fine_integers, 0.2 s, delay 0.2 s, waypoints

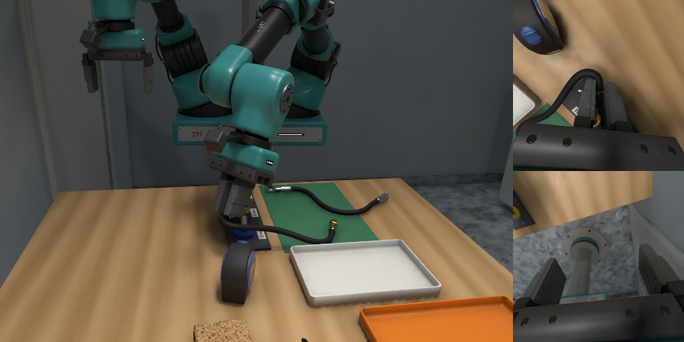R 600 -272 217, 0 0 -100, 0 -100 0, 94. L 831 -61 70, 30 -29 -91, -69 -72 0, 11. Camera 1470 -59 387, -93 6 -37, 5 100 2
60024,-27245,21741,31416,3,-1,9400,83125,-6106,7020,27099,-10837,5987,1120

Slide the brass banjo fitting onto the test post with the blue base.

60027,-27244,21743,31417,2,1,9400,82925,-6097,6420,27131,-10871,5891,0
